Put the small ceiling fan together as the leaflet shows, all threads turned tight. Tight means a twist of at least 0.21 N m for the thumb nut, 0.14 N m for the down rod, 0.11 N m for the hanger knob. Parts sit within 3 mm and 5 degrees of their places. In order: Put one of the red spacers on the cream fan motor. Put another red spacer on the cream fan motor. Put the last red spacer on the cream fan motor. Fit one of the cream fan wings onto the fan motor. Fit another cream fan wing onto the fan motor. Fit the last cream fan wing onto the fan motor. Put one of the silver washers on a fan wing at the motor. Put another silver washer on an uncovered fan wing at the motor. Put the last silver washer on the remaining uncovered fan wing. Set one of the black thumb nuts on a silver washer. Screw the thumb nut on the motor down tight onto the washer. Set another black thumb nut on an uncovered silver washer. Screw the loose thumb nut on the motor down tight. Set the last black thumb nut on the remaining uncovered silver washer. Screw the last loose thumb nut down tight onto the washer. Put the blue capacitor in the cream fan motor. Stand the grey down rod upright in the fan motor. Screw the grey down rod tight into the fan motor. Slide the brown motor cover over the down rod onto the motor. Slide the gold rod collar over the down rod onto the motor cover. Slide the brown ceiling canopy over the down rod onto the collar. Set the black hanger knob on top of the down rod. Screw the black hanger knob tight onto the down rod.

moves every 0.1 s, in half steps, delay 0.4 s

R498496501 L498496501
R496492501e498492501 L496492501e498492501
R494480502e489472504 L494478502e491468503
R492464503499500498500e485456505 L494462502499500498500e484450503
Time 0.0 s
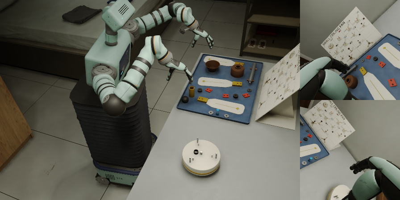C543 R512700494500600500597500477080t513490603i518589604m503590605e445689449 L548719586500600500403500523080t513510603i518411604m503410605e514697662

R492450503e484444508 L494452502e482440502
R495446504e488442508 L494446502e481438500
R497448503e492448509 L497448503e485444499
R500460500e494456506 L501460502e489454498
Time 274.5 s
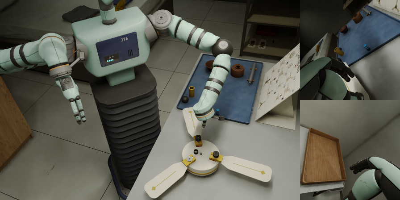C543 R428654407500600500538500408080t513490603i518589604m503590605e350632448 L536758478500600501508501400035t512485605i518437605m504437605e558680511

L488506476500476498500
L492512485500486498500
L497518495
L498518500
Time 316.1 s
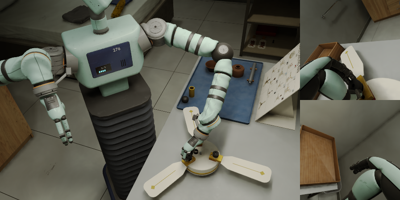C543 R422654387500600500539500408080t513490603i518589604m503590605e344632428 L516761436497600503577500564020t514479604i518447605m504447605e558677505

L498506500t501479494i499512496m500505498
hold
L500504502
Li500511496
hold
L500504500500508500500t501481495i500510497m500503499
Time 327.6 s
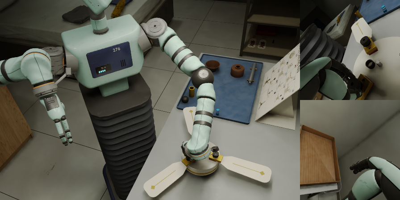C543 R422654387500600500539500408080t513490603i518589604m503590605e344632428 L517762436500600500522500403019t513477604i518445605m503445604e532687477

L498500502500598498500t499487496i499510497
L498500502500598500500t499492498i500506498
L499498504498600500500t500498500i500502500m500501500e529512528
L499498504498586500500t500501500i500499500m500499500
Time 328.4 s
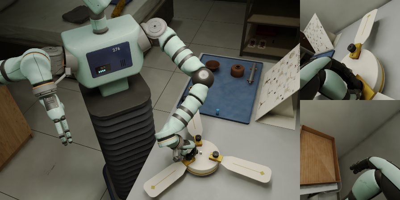C543 R422654387500600500539500408080t513490603i518589604m503590605e344632428 L517762437500600500406500467022t513478604i518443606m503445605e537690482

Lt500505500i500495500
hold
hold
L500498502498458500500
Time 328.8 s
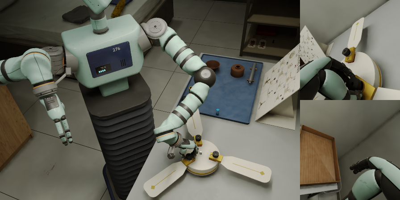C543 R422654387500600500539500408080t513490603i518589604m503590605e344632428 L517762436500600501404500473028t513481604i518440606m503441605e537690482

L500496502500418500500
L500494500500404500500
L500496500500404500500
L500496502500404500500
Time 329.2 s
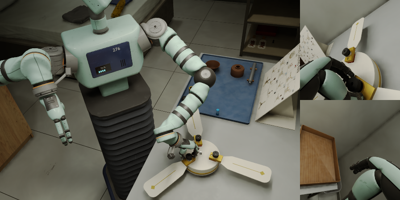C543 R422654387500600500539500408080t513490603i518589604m503590605e344632428 L517763437500600500408500461035t513485604i518436606m503438605e536690481

L500494502500404500500
L501496504500404500500
L501496504500404500500
L501498504500404500500
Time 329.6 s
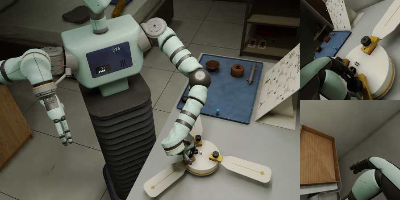C543 R422654387500600500539500408080t513490603i518589604m503590605e344632428 L517762436500600500458500409035t513485604i518436606m503438605e531687475

L501498504500404500500
L503496503498404500500
L501498504498404500500
L501498504498406500500e553496552
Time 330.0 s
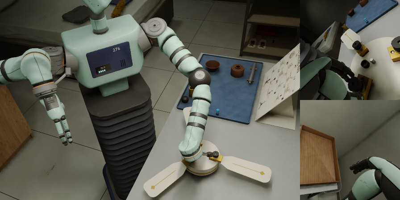C543 R422654387500600500539500408080t513490603i518589604m503590605e344632428 L516762436500600500531500405035t513485604i518436606m503438605e533687477

L501498504498406500500t500497500i500504499m500502500
L501498504498404502500t500495500i500506499m500504500
L500496502498404502500i500505500e548490567
L498496502498404500500t500496500i500504500m500504500
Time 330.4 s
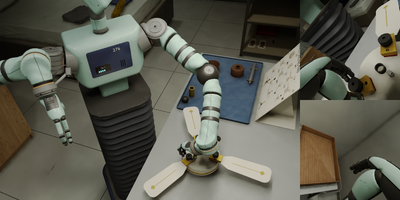C543 R422654387500600500539500408080t513490603i518589604m503590605e344632428 L517762436501600500587499450035t513485604i518436606m503437605e543687487

L499498504498410500500t500497500i500504500m500504500
L499498504498448500500t500497500m500504500
L497498505498494500500i499502500m501500500
L498498502500548500500t501489497i499507498m500502499
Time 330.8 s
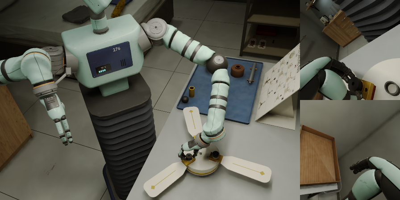C543 R422654387500600500539500408080t513490603i518589604m503590605e344632428 L517762436500600501597499522026t513480604i518442605m503441605e554684501

L498500500500590500500t502480494i499513496m500504498e464522443
L498500500500606500500t502478492i500515495m500506498
L497498503500610500500t502478492i500516495m500507498
L497498503500610500500i499517495
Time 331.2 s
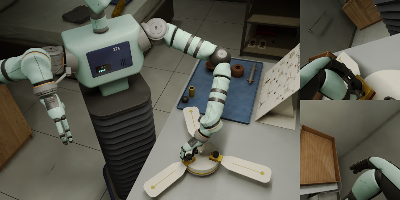C543 R422654387500600500539500408080t513490603i518589604m503590605e344632428 L517762436500600501595500530022t513478604i518443605m504444605e555684503

L497498503500610498500e432502425
L499498504500610498500t502480493i499515495m501504498
L498500502500610498500t501483494i500513496m501503499
L498500502500612498500t501485495i500511496m501502499
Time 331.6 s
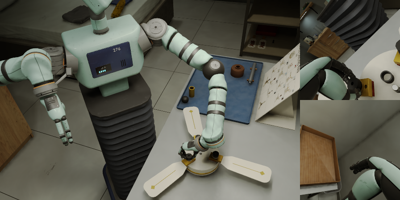C543 R422654387500600500539500408080t513490603i518589604m503590605e344632428 L517762436499600500587501451018t513476604i518444605m503446604e544688487

L501498504500610498500t500487496i499510497m500502500e468496475
L501500504500610498500
L500500502500610498500
L500500502500608498500t501488497
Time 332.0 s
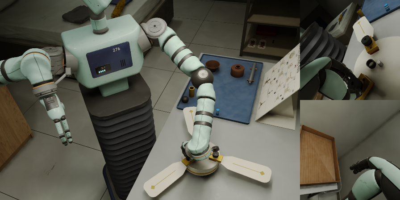C543 R422654387500600500539500408080t513490603i518589604m503590605e344632428 L517762436499600500523500403019t513476604i518444605m504446604e532688477

L500500502500610500500t500491498i500508498m500502499
L500500502498610500500t500497500i500503500m500501500
L500500502498602500500t500501500i500499500m500499500
L500498502498562500500i500499500
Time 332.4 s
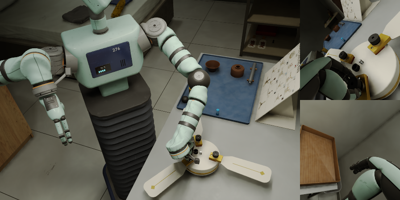C543 R422654387500600500539500408080t513490603i518589604m503590605e344632428 L517762436500600501443500418019t513476604i517443605m503445605e531688476

Lt500502500i500498500m500498500
L500500500500504498500t500502500i500498500m500497500
Lt500506500i500495500m500493500
Li500496500m500493500
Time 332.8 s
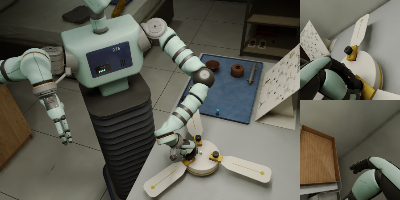C543 R422654387500600500539500408080t513490603i518589604m503590605e344632428 L517762436500600500404500472022t513478604i518442605m503444605e537691483

Lt500504500
L501496504m500498500
L501496504498482502500
L501496504498440502500
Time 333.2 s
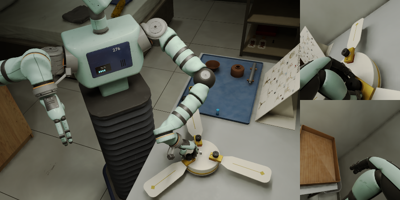C543 R422654387500600500539500408080t513490603i518589604m503590605e344632428 L517763436501600501403501474032t513483604i518438605m503438605e537692483

L500496502500406500500
L498496500502394500500
L498496502500392500500
L501494504500392500500
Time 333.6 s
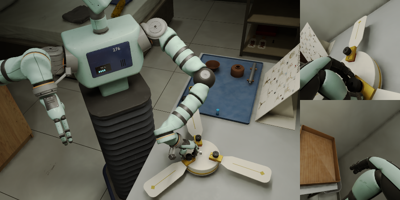C543 R422654387500600500539500408080t513490603i518589604m503590605e344632428 L517762437500600500411499454035t512484604i518437605m503436605e535690481

L501494504500392500500
L501496504500392500500
L501496504500394500500
L501496504498394500500
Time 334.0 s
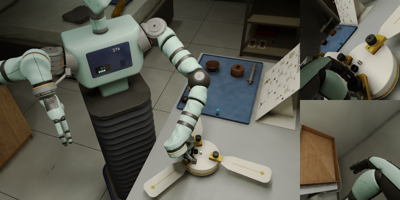C543 R422654387500600500539500408080t513490603i518589604m503590605e344632428 L517762436500600500473500404035t512484604i518437605m503436605e530687475

L503498503498394500500e551498544
L503498503498394502500
L501498504498394502500t500496500i500505500m500504500
L499498504500392500500t500495500e560494573
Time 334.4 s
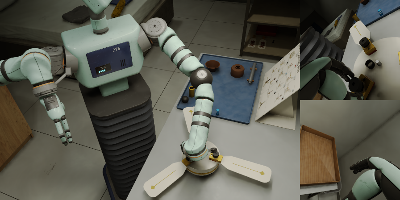C543 R422654387500600500539500408080t513490603i518589604m503590605e344632428 L516762436501600500553500415035t512484604i518437605m503436605e536687479

L499498504498392500500i500506500m500504500
L501496504498394500500t500496500i500505500m500504500
L499496504498412500500t500497500i500501499m500504500e535480556
L497498505498456500500t500497500i500501499m500504500
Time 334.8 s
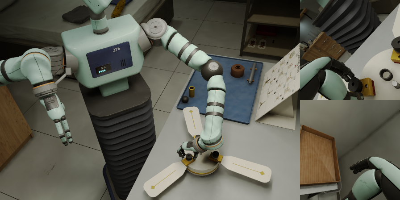C543 R422654387500600500539500408080t513490603i518589604m503590605e344632428 L517762436501600501598499481029t513482604i518440606m503439605e549686493

L498498502498508500500t501495499i500506499m500501500
L498500500498560500500t502486496i500512497m501503499
L498500502500596500500t503478493i499517495m501505498
L498498502500608500500t502479493e447514422
